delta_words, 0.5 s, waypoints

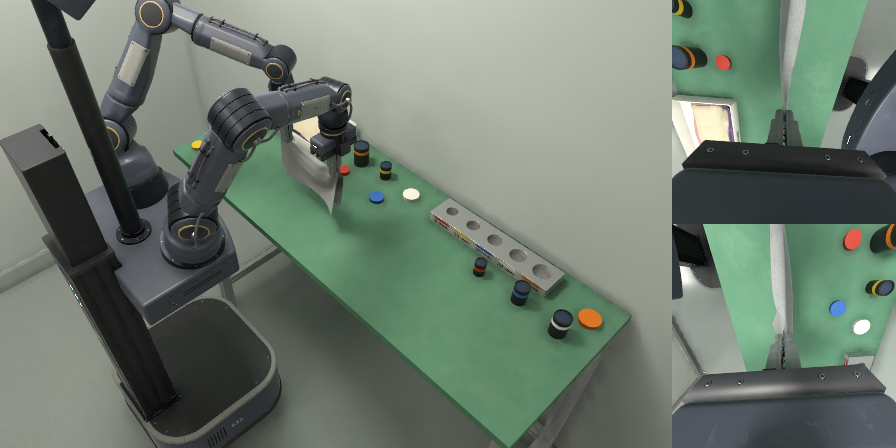R -24 960 1121, 0 100 0, 74 0 67, 2. L -151 960 1263, 0 100 0, -74 0 -68, 2. Base. Camera 2002, -2 72 70, 100 2 0

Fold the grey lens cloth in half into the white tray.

R left 9 up 2 away 17 open 1 L left 9 up 2 away 17 open 1 B500500500
